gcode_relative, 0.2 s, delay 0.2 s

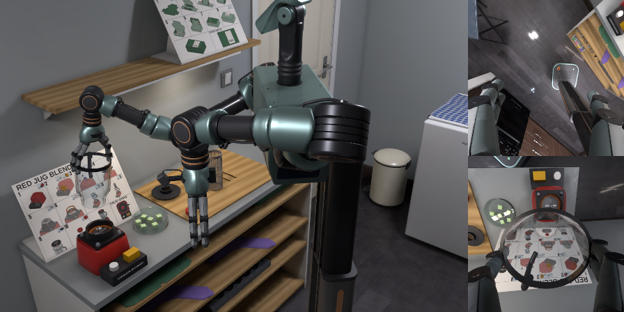R 667 -269 359, 13 0 -99, 70 71 9, 115, tips 0 -67 146, 12 65 147, -12 65 147. L 314 325 506, 0 0 -100, 0 -100 0, 126, tips 0 75 145, 12 -74 147, -12 -74 147. Base. Camera 305 1266 1158, -7 -88 -46, -100 9 -2

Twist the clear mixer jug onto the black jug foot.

T1 G91 G1 X-0.7 Y7.6 Z-4.1 A-1.0 B1.3 C13.1 S100.3
T2 G91 G1 X-0.5 Y0.1 Z0.1
